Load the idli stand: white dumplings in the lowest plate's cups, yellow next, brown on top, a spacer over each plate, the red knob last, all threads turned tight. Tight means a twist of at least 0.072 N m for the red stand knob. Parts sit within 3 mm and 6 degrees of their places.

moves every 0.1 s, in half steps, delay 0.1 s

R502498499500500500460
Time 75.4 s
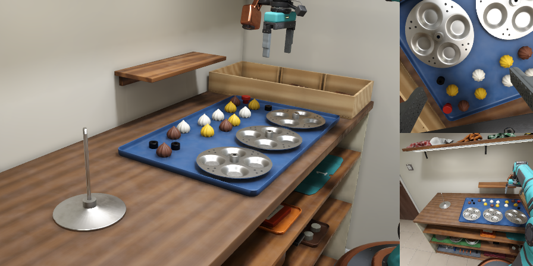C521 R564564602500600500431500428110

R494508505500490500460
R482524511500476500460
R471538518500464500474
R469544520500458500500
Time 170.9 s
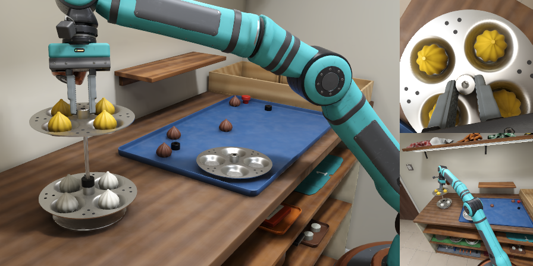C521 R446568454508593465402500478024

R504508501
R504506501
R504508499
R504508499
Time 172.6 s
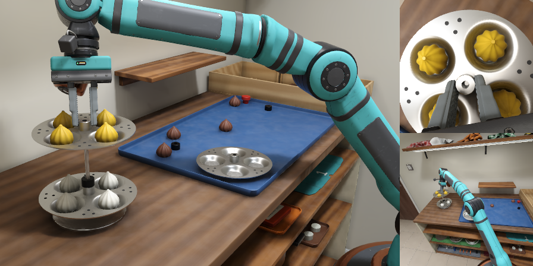C521 R447574454508593465402500479024

hold
R504516501
R504540501
R504558501
R504562501
R504564501
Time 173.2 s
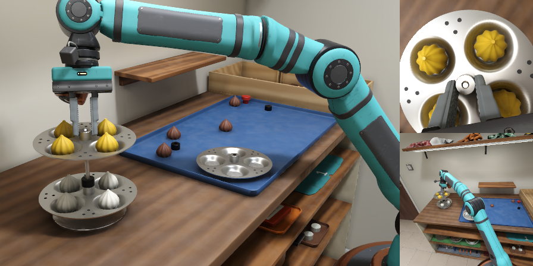C521 R447581454508593465402500479024

R504564501
R504556501
R504544501
R504524501
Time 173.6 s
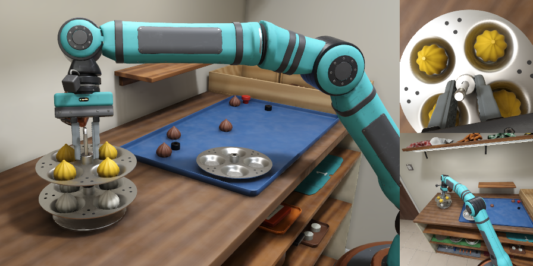C521 R447593454508593465402500479024

hold
hold
hold
R502496499500500500512
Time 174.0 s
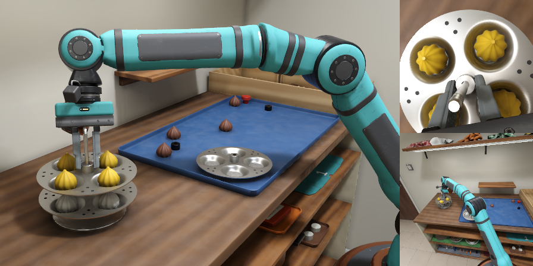C521 R447597454508593465402500479024

hold
hold
hold
R502480501
R504448501
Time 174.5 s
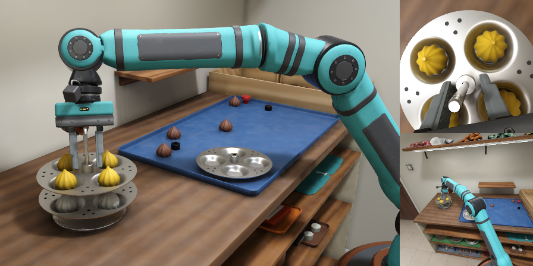C521 R447597454508593465402500479036

R504414501
R504390501
R507386511
R517392528
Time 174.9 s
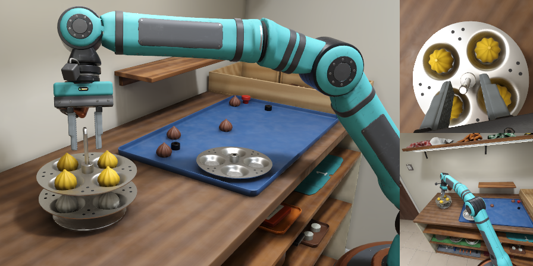C521 R447584454507593465402500479036

R531418555502496501500
R546456581504488501500
R556494598508478502500
R557520607511472503500
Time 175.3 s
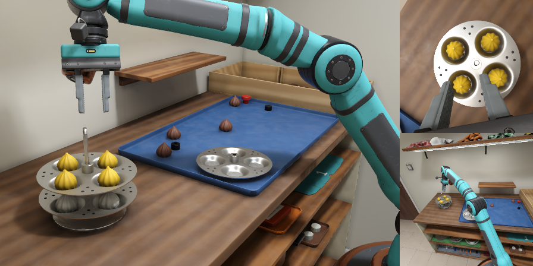C521 R451569463508594466403500476036

R555534607513468504500
R554540604513466504500
R553544602513464506500
R553548602513464506500
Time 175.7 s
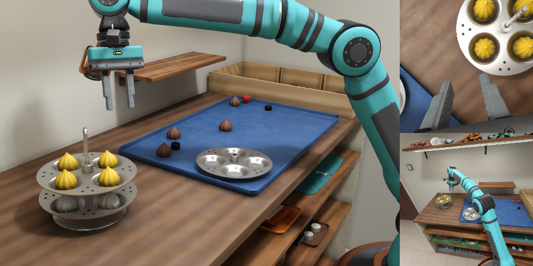C521 R461574483512596475410500457036

R553550602512466508500
R551550601512466508500
R551550601512466510500
R551550601512466510500
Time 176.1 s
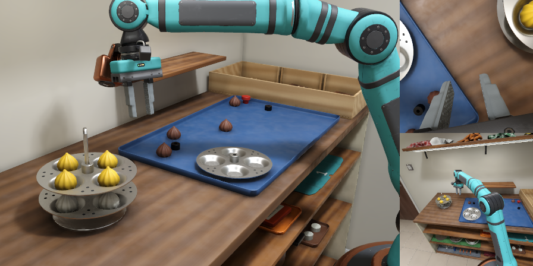C521 R470584502512598484421499438036

R551550601512466510500
R549552599512466510500
R548554596509466511500
R548556596509466511500
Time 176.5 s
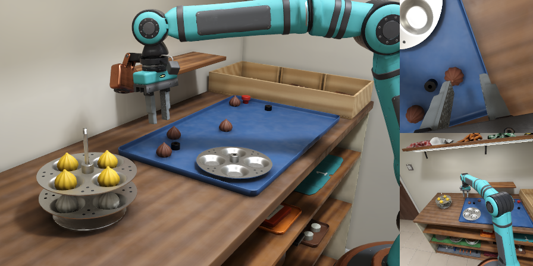C521 R479595521508599493437500422036

R543556586507468511500
R533556569507472511500
R521544546506480508500
R512522522
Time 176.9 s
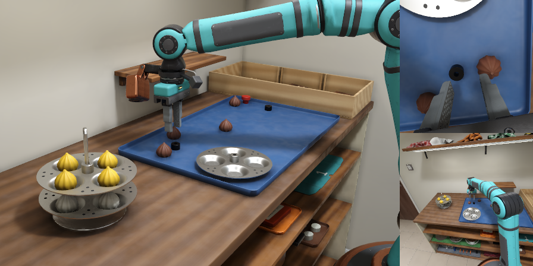C521 R486606537502600499455500411036

hold
hold
hold
R502520501
R502544501
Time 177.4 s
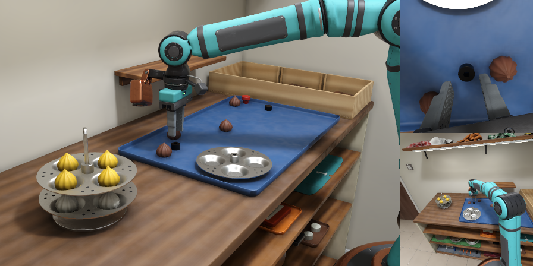C521 R487609540500600500459500409036

R502558501
R502550501
R504530501499500502500
hold
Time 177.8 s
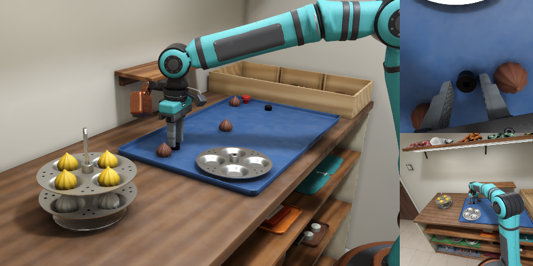C521 R487618540501600500459501409036

hold
R502496499
hold
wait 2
R502496501500500500465
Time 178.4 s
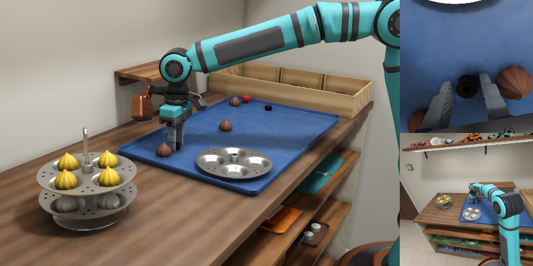C521 R488620540500600500459500409036

hold
hold
hold
R502480499
R502450499
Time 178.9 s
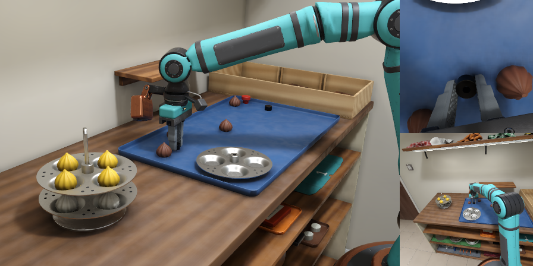C521 R487620540500600500459500409025

R497418489500506500500
R488400471500516500500
R476404449500524500500
R468416427500528500500
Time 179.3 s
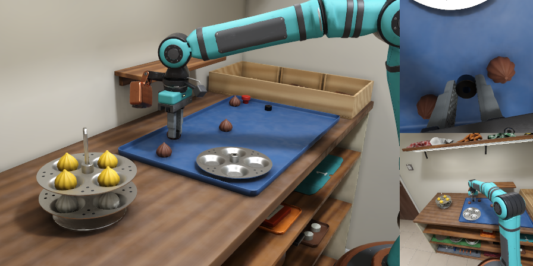C521 R487608538500600500455500411025

R462432413500530500500
R458444404498530499500
R455452401498530499500
R453456400500528500500
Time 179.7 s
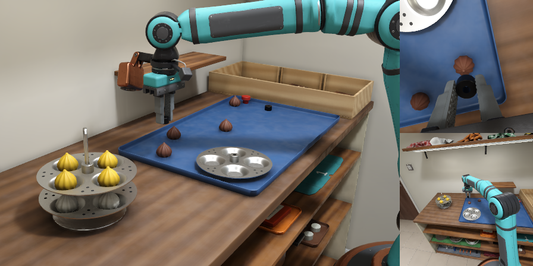C521 R479594523500600500439500421025

R454456398500528500500
R456456399499530502500
R456456399498530501500
R456456399498530501500
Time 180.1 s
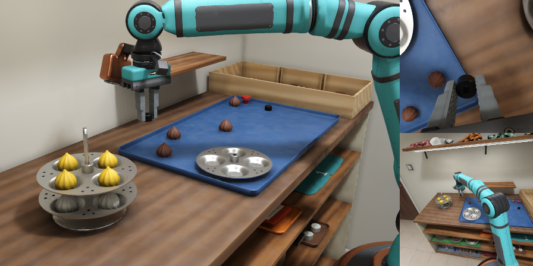C521 R470587504500600500425501434025

R454456398500528500500
R454456398500528500500
R454456398500530500500
R456456399498530499500
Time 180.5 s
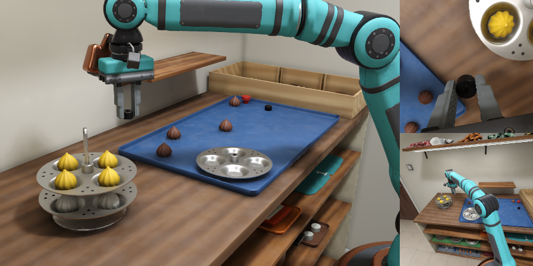C521 R461579485500600500414500449025

R456458399498530499500
R453462400500528500500
R458472406500526500500
R464488418500524500500
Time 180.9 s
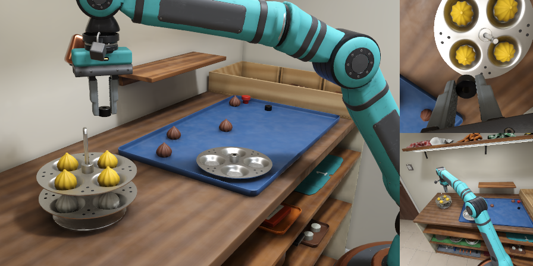C521 R452571466500600500406500467025

R476498442498518501500
R488500471
hold
R504496501500500500500
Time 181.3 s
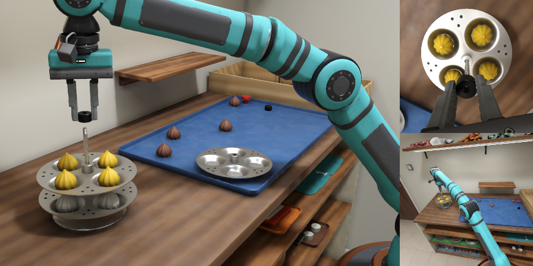C521 R447570454500600500402500479025

hold
hold
R502500501
R502504501
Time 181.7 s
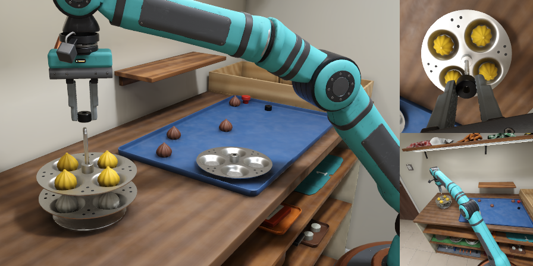C521 R447570454500600500402500479025

R502508501
R504510499
R504510499
R504510499
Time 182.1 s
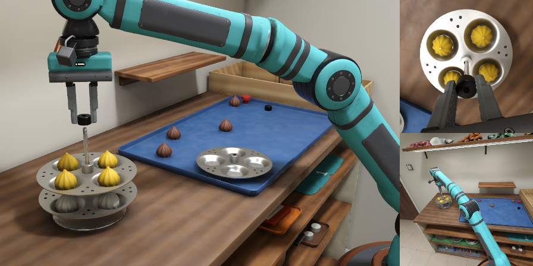C521 R447572454500600500402500479025

R502510501
R502510501
R504510501
R504510501
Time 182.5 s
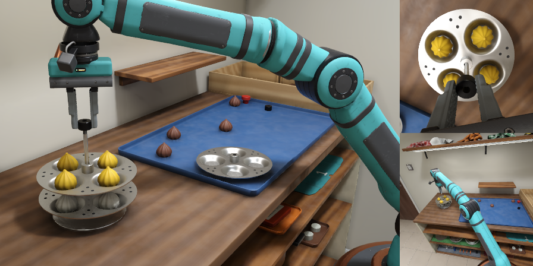C521 R447575454500600500402500479025

R504508501
R502508499
R502510499
hold
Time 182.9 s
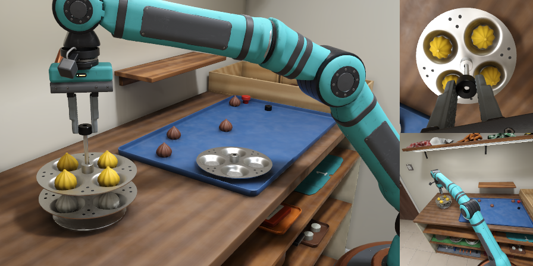C521 R447577454500600500402500479025

R504502501
hold
hold
R502500501
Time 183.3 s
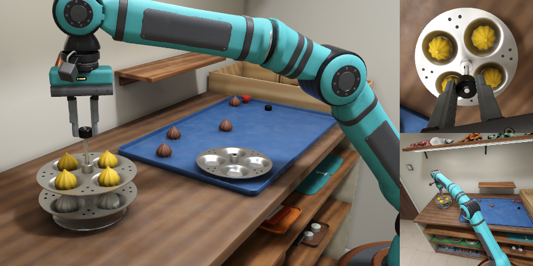C521 R447578454500600500402500479025

R502516501
R502536499
R504552499
R504558499
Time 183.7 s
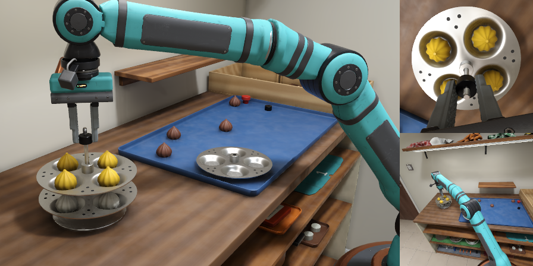C521 R447583454500600500402500479025

R502552501
R502540501
R502520501
hold
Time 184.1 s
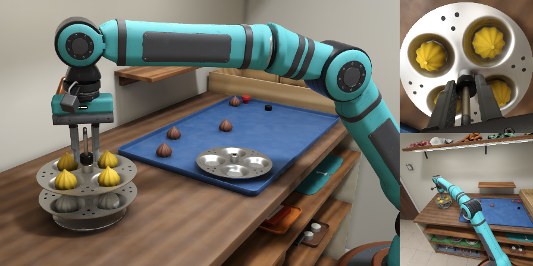C521 R447593454500600500402500479025

hold
R502498501500500500525
hold
hold
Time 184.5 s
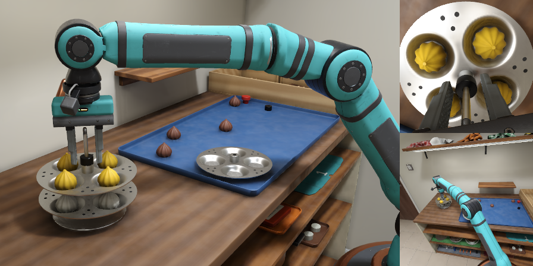C521 R447593454500600500402500479048

R504496499
R504490499
R504462499
R504428501
